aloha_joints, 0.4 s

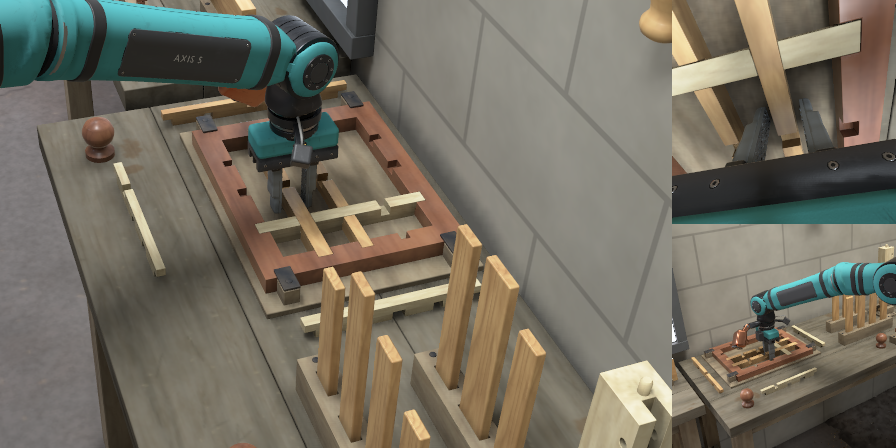R joints 2 32 80 0 67 -71, 947 -30 724, 0 0 -100, -93 36 0, 33. Camera 139 -931 1662, 55 55 -63, 74 -67 5
[0.042, 0.552, 1.401, 0.008, 1.176, -1.245, 0.30]

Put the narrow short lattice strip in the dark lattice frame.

[0.039, 0.516, 1.368, 0.009, 1.245, -1.242, 0.30]
